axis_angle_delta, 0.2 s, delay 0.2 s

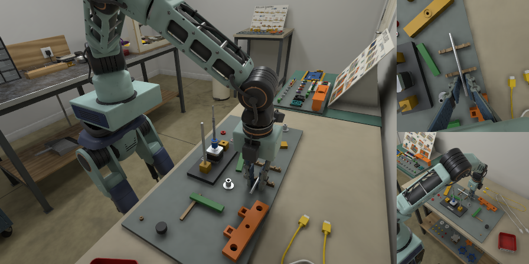R 591 -48 35, 0 14 -99, 100 -1 0, 18. Base. Camera 714 -480 475, -48 70 -53, 85 53 -7

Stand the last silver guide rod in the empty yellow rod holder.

position: 0.0 0.0 0.0; gripper: 0.1
base: 0.0 0.0 0.0
